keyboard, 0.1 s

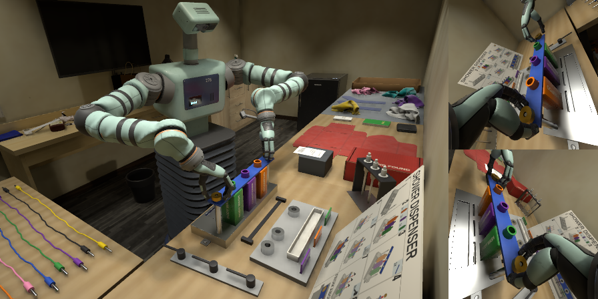R -45 389 593, -1 100 0, 100 1 4, 35, tips 13 16 104, 20 63 105, 5 63 106. L 128 390 838, 0 100 0, -12 0 99, 35, tips 13 -15 105, 20 -63 105, 5 -63 105. Base. Camera 544, -2 40 92, 100 6 0

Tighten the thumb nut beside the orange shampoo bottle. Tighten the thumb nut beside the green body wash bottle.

R> r1 q11 x1 L> q11
